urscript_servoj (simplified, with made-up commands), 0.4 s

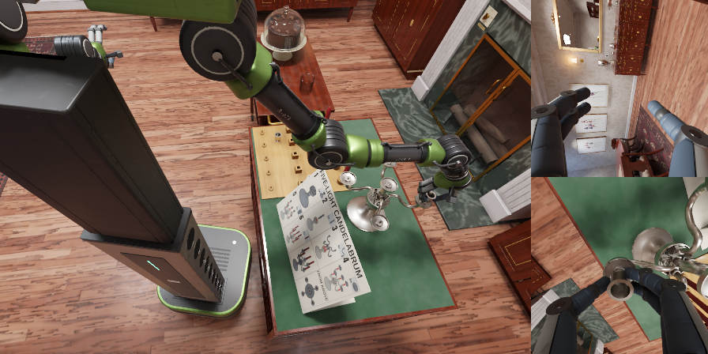R joints 82 33 59 -11 -55 -162, 149 -860 1020, 0 3 -100, 13 99 3, 20, tips 0 -20 144, 12 15 145, -12 19 146. L joints 14 -19 140 0 -81 0, 501 325 1233, 95 24 -18, -17 -4 -98, 80, tips 0 49 146, 12 -48 147, -12 -48 147. Torso joints 824. Base. Camera -347 -345 1817, 53 5 -85, 13 -99 2
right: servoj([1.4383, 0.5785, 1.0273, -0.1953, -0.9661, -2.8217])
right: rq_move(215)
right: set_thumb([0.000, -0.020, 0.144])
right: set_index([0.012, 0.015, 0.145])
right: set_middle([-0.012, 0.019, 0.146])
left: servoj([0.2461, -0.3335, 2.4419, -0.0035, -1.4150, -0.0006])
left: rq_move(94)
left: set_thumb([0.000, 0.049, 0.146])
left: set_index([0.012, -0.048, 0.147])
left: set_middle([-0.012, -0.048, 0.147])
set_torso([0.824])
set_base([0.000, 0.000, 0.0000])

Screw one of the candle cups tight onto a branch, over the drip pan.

right: servoj([1.3749, 0.7090, 0.7974, -0.6252, -1.2286, -1.9504])
right: rq_move(248)
right: set_thumb([0.000, -0.003, 0.137])
right: set_index([0.012, 0.003, 0.140])
right: set_middle([-0.012, 0.003, 0.140])
left: servoj([0.2448, -0.3335, 2.4422, -0.0043, -1.4152, 0.0003])
left: rq_move(93)
left: set_index([0.012, -0.048, 0.146])
left: set_middle([-0.012, -0.048, 0.146])
set_base([0.000, 0.000, 0.0001])
